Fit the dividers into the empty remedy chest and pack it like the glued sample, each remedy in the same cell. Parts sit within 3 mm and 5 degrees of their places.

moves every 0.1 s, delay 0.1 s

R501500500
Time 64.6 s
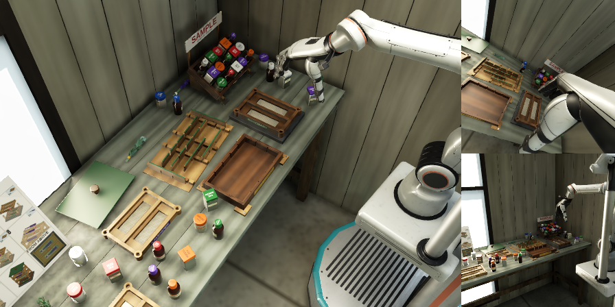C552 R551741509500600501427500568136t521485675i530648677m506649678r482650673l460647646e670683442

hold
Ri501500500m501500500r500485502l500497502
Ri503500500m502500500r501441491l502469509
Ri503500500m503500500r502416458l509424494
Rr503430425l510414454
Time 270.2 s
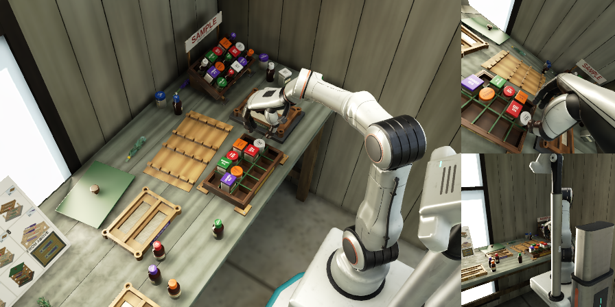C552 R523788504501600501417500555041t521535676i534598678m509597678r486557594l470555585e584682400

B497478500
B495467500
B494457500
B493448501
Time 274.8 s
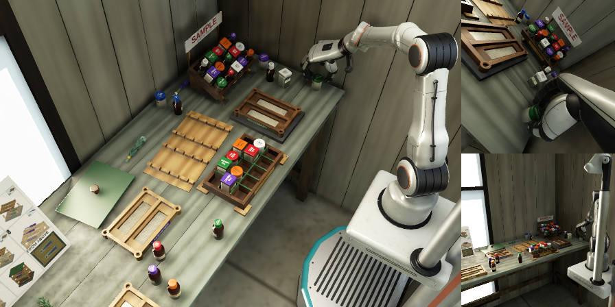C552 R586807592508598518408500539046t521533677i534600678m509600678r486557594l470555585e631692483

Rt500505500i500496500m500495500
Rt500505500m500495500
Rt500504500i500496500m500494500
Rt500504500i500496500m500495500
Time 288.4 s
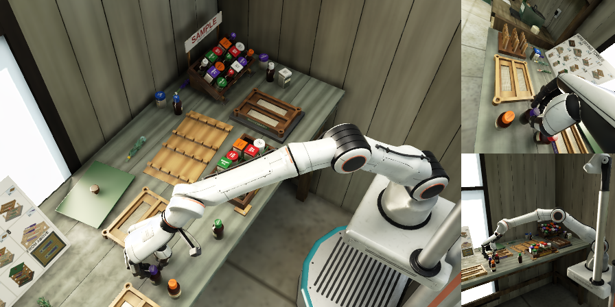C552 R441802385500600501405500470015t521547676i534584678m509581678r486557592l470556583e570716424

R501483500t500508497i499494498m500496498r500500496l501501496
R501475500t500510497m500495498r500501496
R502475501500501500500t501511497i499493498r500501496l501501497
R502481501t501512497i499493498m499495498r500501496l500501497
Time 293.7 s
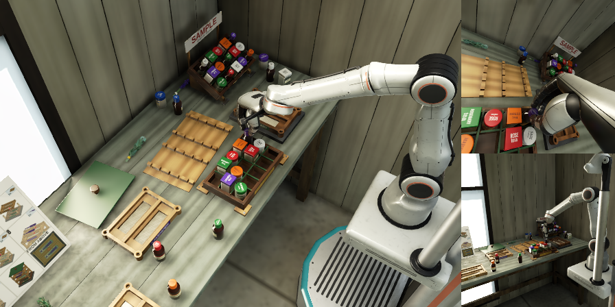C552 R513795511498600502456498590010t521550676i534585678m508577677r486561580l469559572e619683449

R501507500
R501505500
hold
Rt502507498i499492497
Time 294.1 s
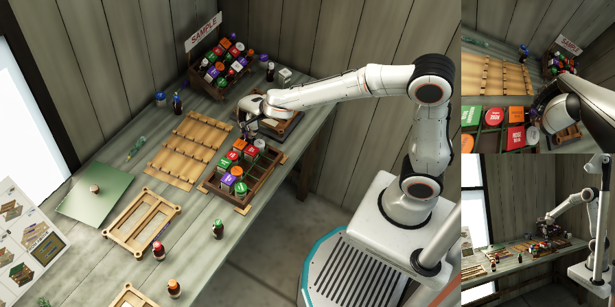C552 R512798511498600502456497590010t521550676i534585678m508578677r486561580l469559572e618684450

Rt501500500i500500501
Rt500499500i500501500m500501500
Rt500499500i500502500m500502500
Rt500498500i500502499m500503500
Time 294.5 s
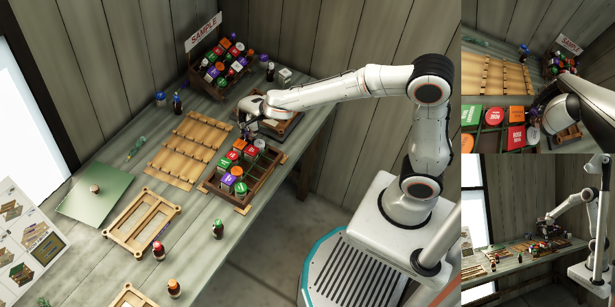C552 R513799511498600502456497590013t520548676i534587679m508578677r486561580l469559572e617684450

Ri500502500m500503500
Ri499502500m500503500
Ri499500500m500501500
hold
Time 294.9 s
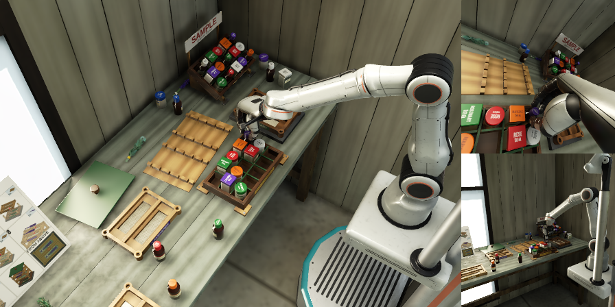C552 R513799511498600502456497590018t520546676i533589678m508582676r486561580l469559572e617684450

hold
R501493500
R501486500t500497500i501502500m500503500r500500501l500500501
R502477503t501491500i501508500m500512501r500500504l499499502
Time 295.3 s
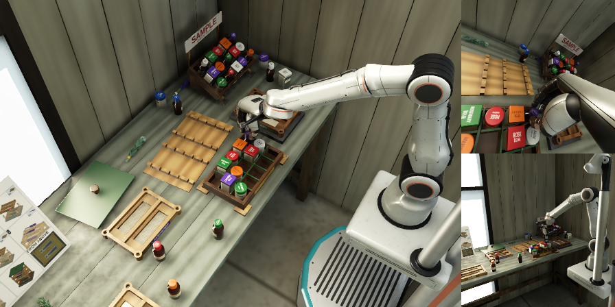C552 R513797511498600502456497590017t520546676i533588678m508582677r486561580l469559572e618684450

R502473508500501500500t501487500i500512500m500517501r501497508l500497507
R504477520500503500500i500509500r500498505l500498504
R507488532500504500500t500495501m501507501r500497508l502498507
R509496543501505500500r499498507l502499506
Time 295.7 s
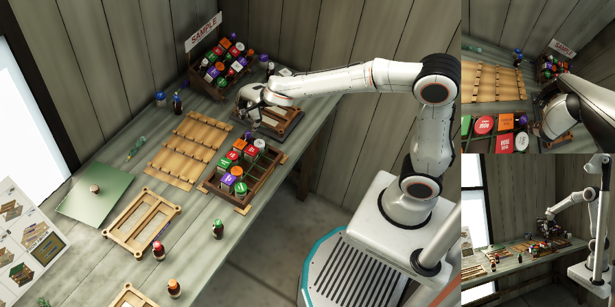C552 R514788517498600503459497591044t521534676i534600678m508598678r486559587l468556578e621683449

R509499549501506500500r500498505
R510499551501507501500r500500503
R510499551502507501500l500500501
R510499550503507500500
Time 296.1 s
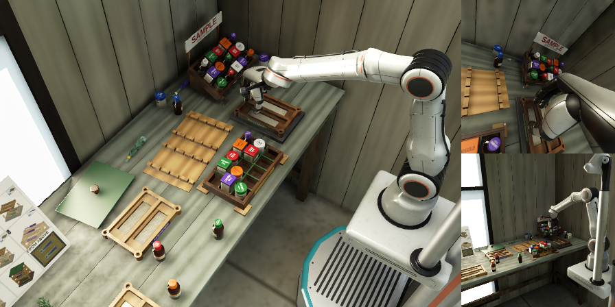C552 R518787539498600503467497594045t521533677i534600678m509600678r486557593l470555584e617685455

R510499550503507500500
R510499551502507501500
R510499551502507501500
R510499551503507500500
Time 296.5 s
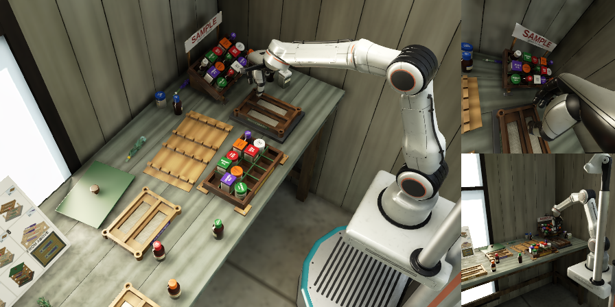C552 R522787561498600504477495597045t521533677i534600678m509600678r486557594l470555584e611688464

R510499550503507500500
R509499550503506500500
R509499551503506500500
R509499551503507500500
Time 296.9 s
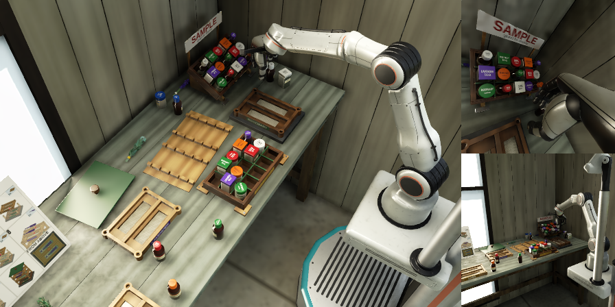C552 R526787584499600506486494599045t521533677i534600678m509600678r486557594l470555584e606694475

R509499551503507500500
R509499550503507501500
R510500550502507501500
R509504548502506500500
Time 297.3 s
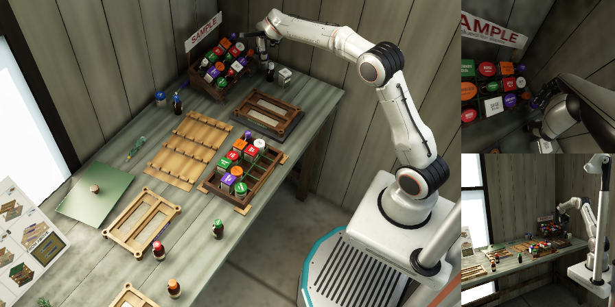C552 R530787607500600508497492600045t521533677i534600678m509600678r486557594l470555584e601704488

R507510542503505500500
R505518531503504500500
R503524518502503500500
R501521508
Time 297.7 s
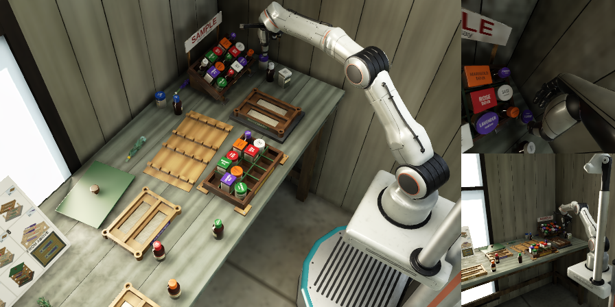C552 R533794623501600509504491600045t521533677i534600678m509600678r486557594l470555584e597717500

R500514503
R500506500
R500502499
hold
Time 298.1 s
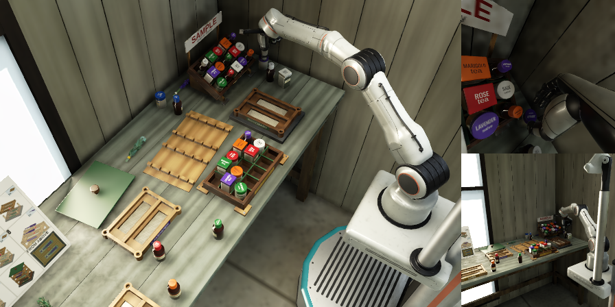C552 R533800625501600510505490599045t521533677i534600678m509600678r486557594l470555584e595720502

hold
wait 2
R501499498
R500499498
hold
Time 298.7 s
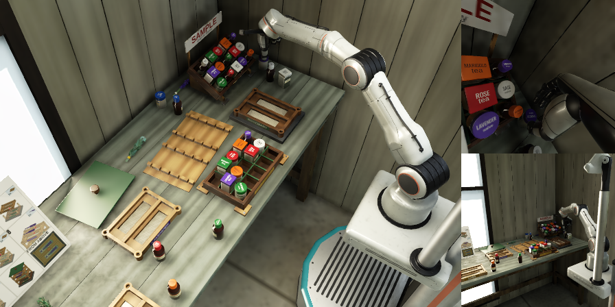C552 R533800624501599510505490599045t521533677i534600678m509600678r486557594l470555584e595720502

hold
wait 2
R501502499
R501507499
R501512499
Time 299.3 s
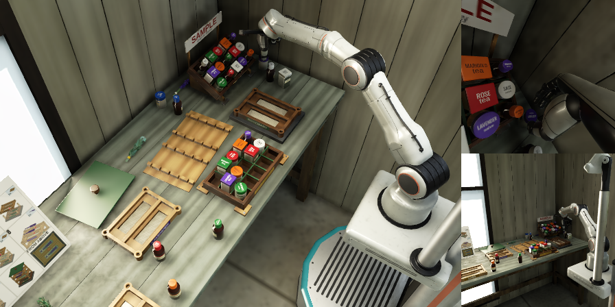C552 R533800624501599510505490599045t521533677i534600678m509600678r486557594l470555584e595720502

R501514499
R501512499
R501508499
hold
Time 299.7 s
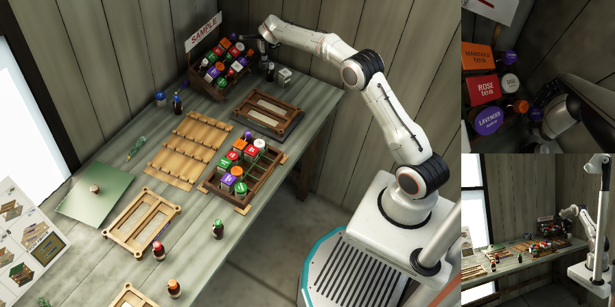C552 R533806624501600510505490599045t521533677i534600678m509600678r486557594l470555584e595722503

hold
R500499499
Rt500506500i500494500m500494500
hold
Rt500506500i500494500m500494500
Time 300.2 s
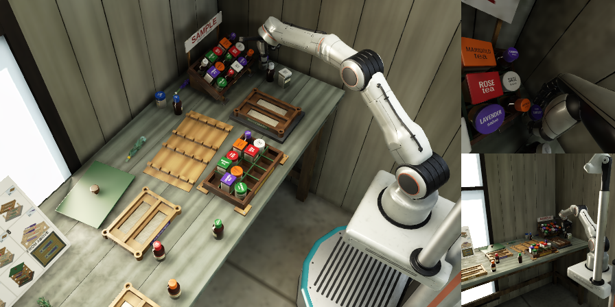C552 R533807624501600510505490599043t521534677i534599678m509598678r486557594l470555584e595722503

Rt500506500i500494500m500498500
R501499499t500504499i500498499m500497499
Rt501510497i499496498m499494497r500500497l501501498
Rt501516496i499493498m499492497r500500496l501501496
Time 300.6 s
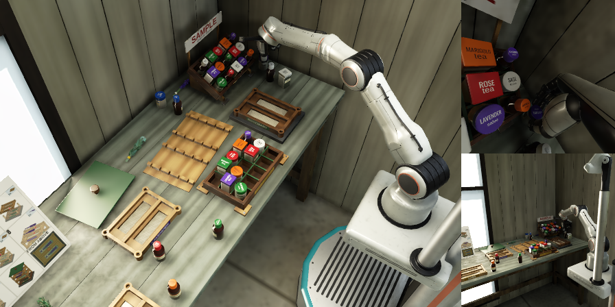C552 R533807624501600510505490599034t521538677i534594678m509594678r486557594l470555584e595722503

Rt501513497i499494499m500494498r500500496
R501496499r500500496l501501496
R501491499m500494498r500500496l501501497
R500483499r500500496l500501497
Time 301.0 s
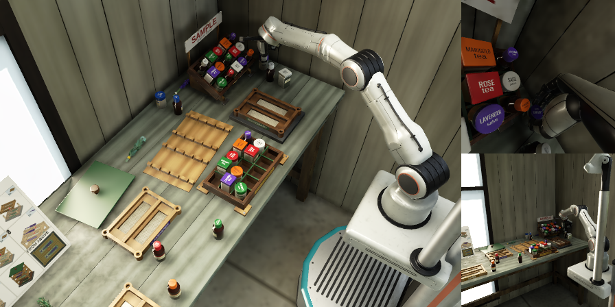C552 R533807624501600510505490599032t521540677i534594678m509594678r486557588l470557579e595722503

R500475499r500501496l500500497
R500475499t501513497i499493498r500501496l500501497
R501480499t501515496m500493497r500501496l500501497
R501489499t501517496i499492498m500492497r499501496l500501497
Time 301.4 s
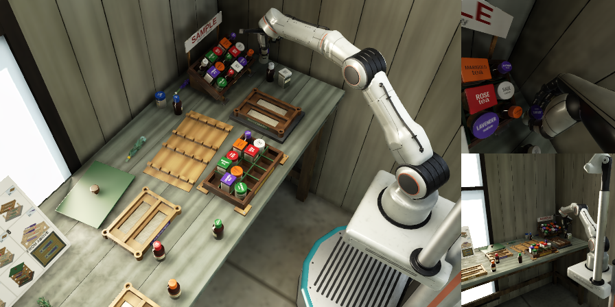C552 R533798624501599510505490599032t521540677i534593678m509593678r486558583l470558575e596720501

Rt501517495i499492498r499501497
Rr499502498l500501498
hold
hold
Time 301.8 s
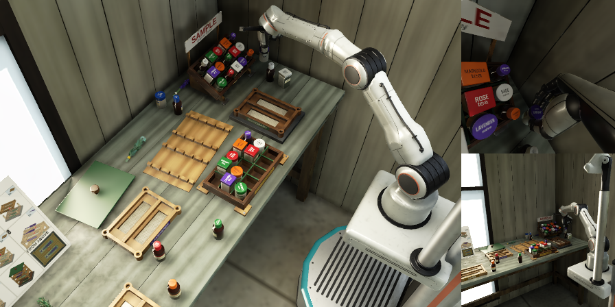C552 R533796624501600510505490599032t521540676i534593678m509593678r486559580l469559572e596719501

R500491499r500502499
R500483497
R500472489500501500500
R500468479500502500500
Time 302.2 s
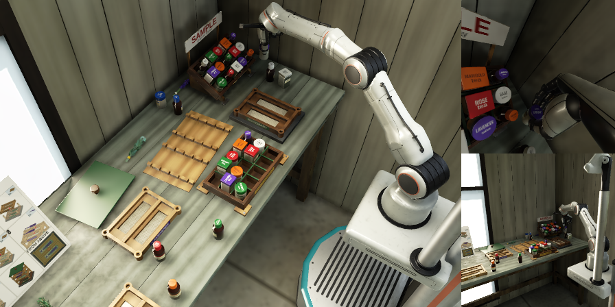C552 R533792623501600510505490599032t521540676i534593678m509593678r486561579l469560572e596718501

R499474465500504500500
R498485452500505500500
R497493445500506499500
R497497443499507499500
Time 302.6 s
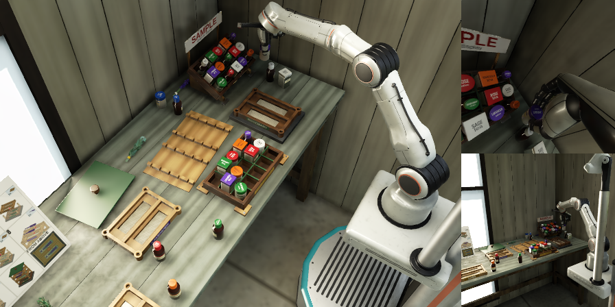C552 R532782607500599511511489599032t521540676i534593678m509593678r486561579l469560572e599707490

R497500443498506499500
R498500443498506499500
R498500443499507499500
R497500443499507499500
